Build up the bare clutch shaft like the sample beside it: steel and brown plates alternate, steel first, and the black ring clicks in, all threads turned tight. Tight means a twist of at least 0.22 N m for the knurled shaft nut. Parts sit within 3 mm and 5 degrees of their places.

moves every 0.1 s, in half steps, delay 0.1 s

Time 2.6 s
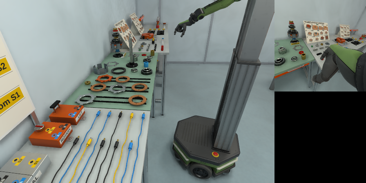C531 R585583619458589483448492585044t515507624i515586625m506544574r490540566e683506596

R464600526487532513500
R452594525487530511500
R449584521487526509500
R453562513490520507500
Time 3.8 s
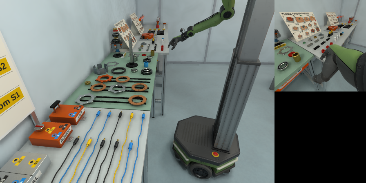C531 R571610625443581486476500597044t515507624i515586625m506544574r490540566e659534576

B500500509
B500500517
B500500525
R498500498 B500500533
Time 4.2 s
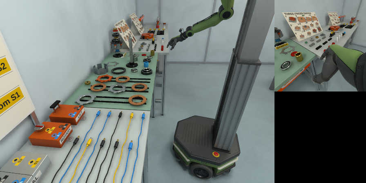C531 R568610624443581484473500596044t515507624i515586625m506544574r490540566e658534576

R498500498 B500500540
B500500547
B500500554
R498500498 B500500560
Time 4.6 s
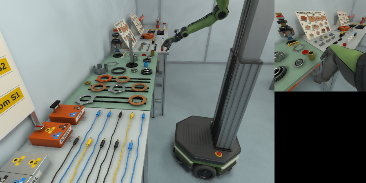C531 R553610615446581477461500592044t515507624i515586625m506544574r490540566e649534578

B500500565
B500500570
B500500575
B500500580
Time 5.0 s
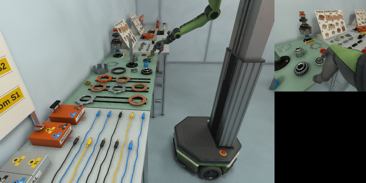C531 R533610597451581468445500583044t515507624i515586625m506544574r490540566e635534580

B500500583
B500500585
B500500587
B500500589
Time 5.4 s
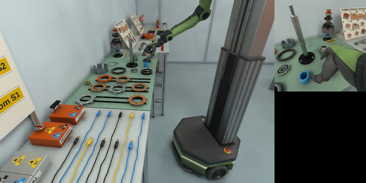C531 R515610575459581458429500570044t515507624i515586625m506544574r490540566e616534578

B500500589
R500500498 B500500589
B500500588
B500500587
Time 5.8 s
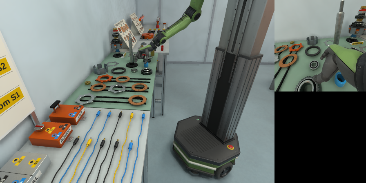C531 R499610538472581448412500547044t515507624i515586625m506544574r490540566e597534571

B500500584
B500500581
B500500577
B500500574
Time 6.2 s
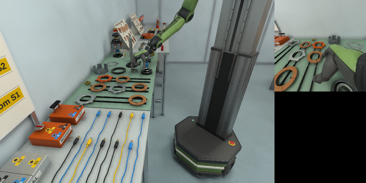C531 R494610505485581443403500525044t515507624i515586625m506544574r490540566e581534560

B500500568
R500498502 B500500563
B500500557
B500500550
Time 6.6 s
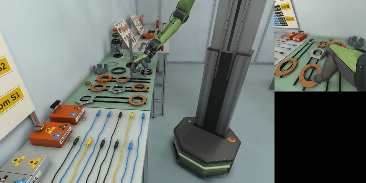C531 R495610481495581441400500508044t515507624i515586625m506544574r490540566e570534549

B500500543
B500500536
R500500502 B500500529
B500500521
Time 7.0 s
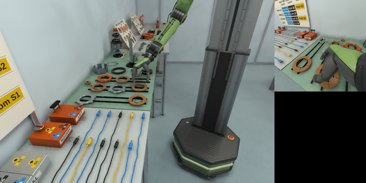C531 R499610464503581441400500495044t515507624i515586625m506544574r490540566e565534541

B500500514
R500500502 B501500506
B507500501
B519500499
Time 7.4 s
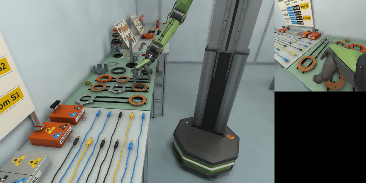C531 R500610458505581441400500490044t515507624i515586625m506544574r490540566e563534538

B533500499
B546500499
B556500499
B563500499
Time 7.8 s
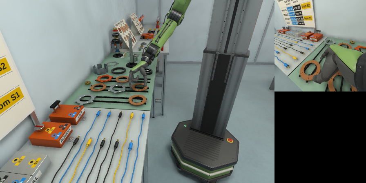C531 R493609446505581441400500491044t515507624i515586625m506544574r490540566e557534528

B566500499
R500500500 B565500499
B561500499
B555500499
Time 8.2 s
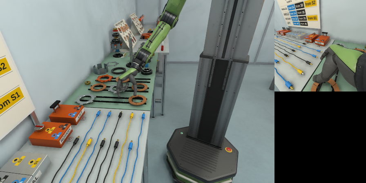C531 R479610423505581442400500491044t515507624i515586625m506544574r490540566e543534505

B545500499
B532500499
B518500500
B506500498
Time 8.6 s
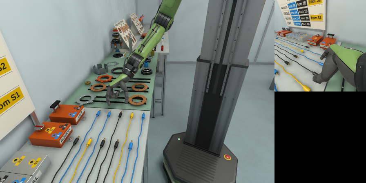C531 R469610409505581442400500491044t515507624i515586625m506544574r490540566e533534489

B500500492
B498500482
B499500472
R498500500 B500500462
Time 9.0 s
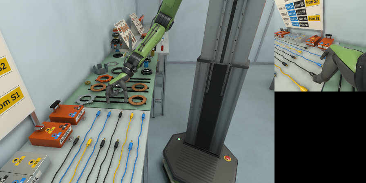C531 R469610413503581441400500494044t515507624i515586625m506544574r490540566e533534489

R498500500500502498500 B500500453
R500500502 B500500445
B500500438
B500500431
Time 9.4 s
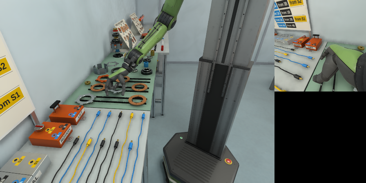C531 R465610429496581441400501507044t515507624i515586625m506544574r490540566e539534498

R500500502 B500500425
B500500421
B500500418
B500500415
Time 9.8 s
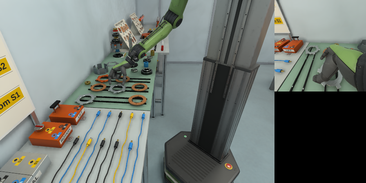C531 R464610463483581444405501530044t515507624i515586625m506544574r490540566e550534510

B500500413
B500500414
B500500415
B500500417
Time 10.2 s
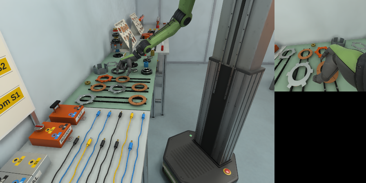C531 R471610496469581450415501553044t515507624i515586625m506544574r490540566e566534521

B500500420
B500500425
B500500432
B500500438
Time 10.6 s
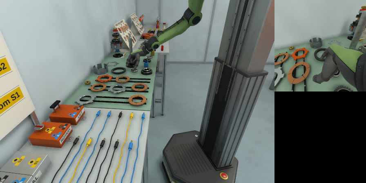C531 R485610524459581458429501570044t515507624i515586625m506544574r490540566e584534528

B500500445
B500500453
R498500498 B500500462
B500500472
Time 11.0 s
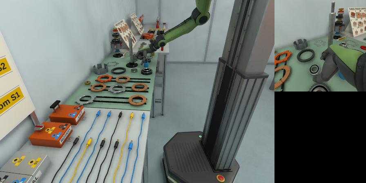C531 R497610541453581465440501580044t515507624i515586625m506544574r490540566e596534530

B500500482
B500500491
R496500498
hold
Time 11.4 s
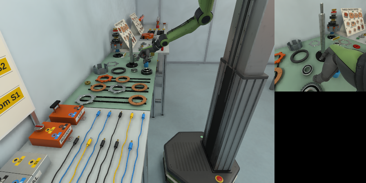C531 R501610546451581467444501583044t515507624i515586625m506544574r490540566e601534530

hold
hold
R485510489
R467524476
R452538465500498500500
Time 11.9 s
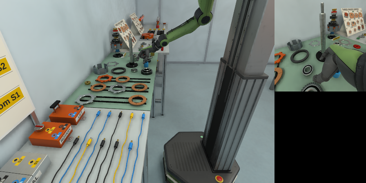C531 R500610545452581467444501583044t515507624i515586625m506544574r490540566e600535529

R448544465502496500500
R456544469
R469538480500498500500
R485528489
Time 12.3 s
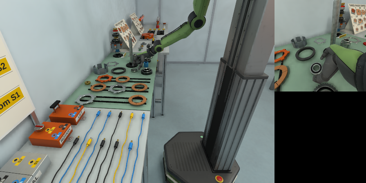C531 R490619538452581466442500582044t515507624i515586625m506544574r490540566e587539520

R492520495
hold
R500504500
hold
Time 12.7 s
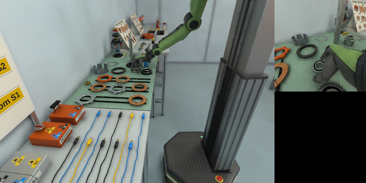C531 R488623537452581466442500582044t515507624i515586625m506544574r490540566e581540518

hold
Rt500505500i500495500
Rt500513500i500488500
Rt500513500i500488500
Rt500511500
Rt500501500i500497500
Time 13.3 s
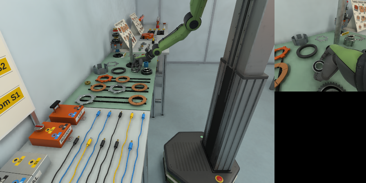C531 R488624537452581466442500582031t515515624i515578625m506544574r490540566e581540518

Rt500508499i501490498m500500498r500500498
Rt501515498i502482497m500500497r500500497
Rt501519497i502480496
Rt501521496i502479496m500500497r500500497
Rm500500497r500500497
Rm500500497
Ri503479496m500500497r500500497
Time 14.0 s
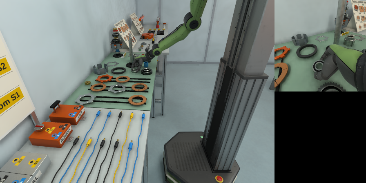C531 R488624537452581466442500582029t515516624i515577625m506544570r490540562e581540518

hold
R498496500m500500497r500501497
R498478500
R496454502m500500497r500501498
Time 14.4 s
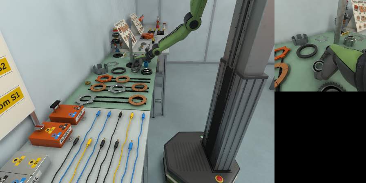C531 R488623537452581466442500582029t515516624i516577625m506544566r490541558e581540518

R488424505500502500500
R478402507500504500500m500501498r500501499
R471390508500506500500
R469390510500508500500
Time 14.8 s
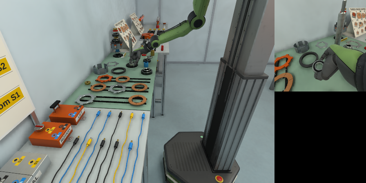C531 R485607538452581467444500583030t514516624i516577625m506545564r490542556e588539522

R467388512500510502500
R469388514500512502500t503521496r500501499
R475388516502514502500
R479386521502516502500
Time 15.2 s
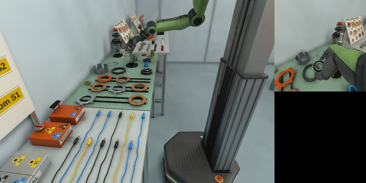C531 R479584541449581471451500587030t515516624i516577625m506545563r490543556e590536529

R484386525502518502500
R490390531500522502500
R499400544500528500500
R510416559500534500500
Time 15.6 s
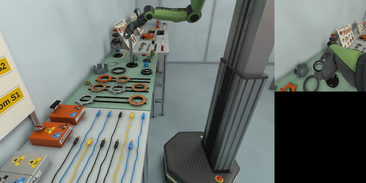C531 R476561547444580479464499593030t515516624i516577625m506545563r490543555e587531538

R521454574500534500500
R531494584498534500500
R533520574498526498500
R525524552498516498500
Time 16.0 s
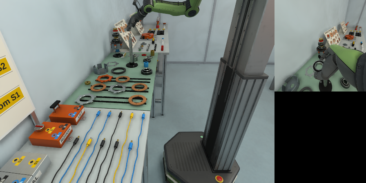C531 R480554563441580492487500599030t516516624i516577625m506545563r490543555e586524548

R514516525500508498500
R505504508
hold
hold
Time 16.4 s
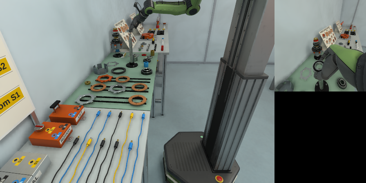C531 R483557568442581495492500600030t516516624i516577625m506545563r490543555e588522551

hold
hold
R500518498500494500500
R498538496500488500500
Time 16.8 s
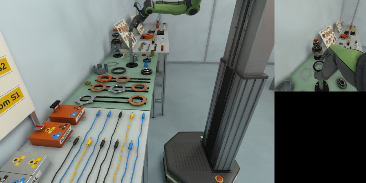C531 R483557568442581495492500600030t516516624i516577625m506545563r490543555e588521551

R500544496500486500500
R500536498500488500500
R502530500500490500500
R500530500500492500500
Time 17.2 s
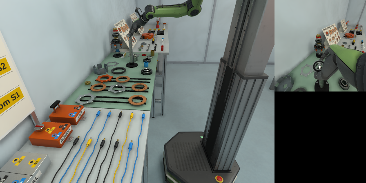C531 R483565567442581490483500599030t516516624i516577625m506545563r490543555e589523549

R500532500500492500500
R500540500500490500500
R500560500500488500500
R498582498500484500500
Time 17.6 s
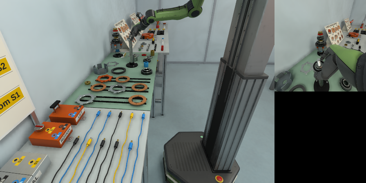C531 R483573568443581486476500597030t516516624i516577625m506545563r490543555e590525547

R498594500500484500500
R498598500500486502500
R500600500500488502500
R500598500500490500500
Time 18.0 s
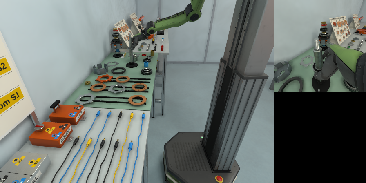C531 R483593568445581480466501594030t515517624i515577625m506545563r490543555e587530540

R500592498500492500500
R498582498
R500562498500498500500
R500540498t503519496
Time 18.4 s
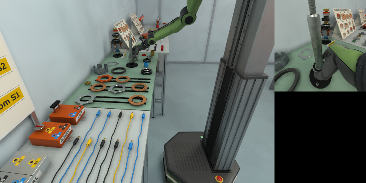C531 R483609567446581477461500592029t515517624i515578626m506545563r490543555e578534533

R500524498
R498518498t502514498i501483497
R498510498t500505500i500494500
Rt499499500i500501500
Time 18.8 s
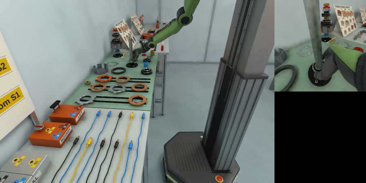C531 R483616568446581477461500592029t516517624i515578626m506545563r490543555e571534530

R500500498t500498500i501502500
Rt500497500i501503500
Rt500496500i500504500
R500500500t500493500i500506500m500499505r500498504
Ri499504500m500498507r500497506
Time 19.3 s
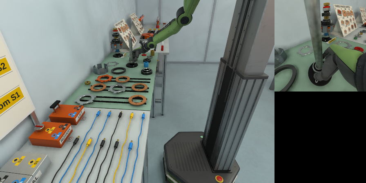C531 R483616567446581476461501592035t515514624i516582626m506545563r490543555e571534530

Rm500498508r500498508
Rt500499500m500500506
Rr500500505
Rm500501502
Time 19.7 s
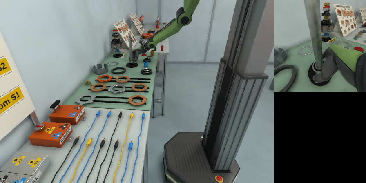C531 R483616567446581477461501592041t515508624i515586626m506543572r490540563e571534530

hold
Rm500500501
hold
R502498500
R508486503
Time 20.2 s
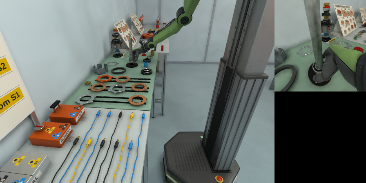C531 R483616567446581477461501592042t515508624i515586626m506544574r490540566e571534530

R518470507
R535456516
R553448521500502500500t500504500i500497500
R571452525502500498500t500505500
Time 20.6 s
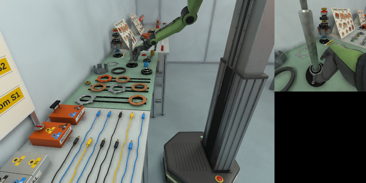C531 R488610570446581477462500592041t515508624i515586626m506544574r490540566e579533534

R581460523504494496500i500497500
R593474512506486494500t500503500i500496500
R600486498507480490500t500503500i500496500
R597504480505478488500t500501500i500498500
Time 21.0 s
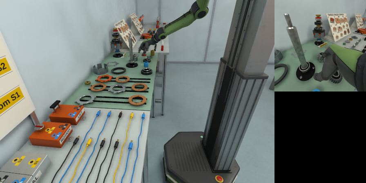C531 R505602573450584477456499590034t515513624i515581626m506544574r490540566e598526544

R586518466503480486500t500505500i500495500
R557528462503486490500t500499500i500500499
R530528466503492492500t500499500
R509518479i500502500
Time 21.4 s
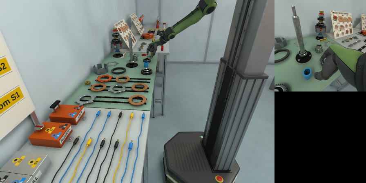C531 R520606567460588474446500584030t515516624i515578625m506544574r490540566e611521546

hold
hold
R502500500
R500502498
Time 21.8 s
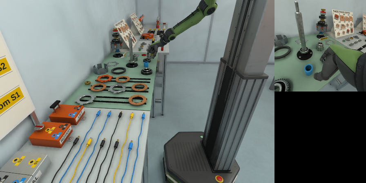C531 R521608566461588474445501584033t515514624i515580626m506544574r490540566e611522544

R485514487
R466530474
R458542469
R460544471500500500500
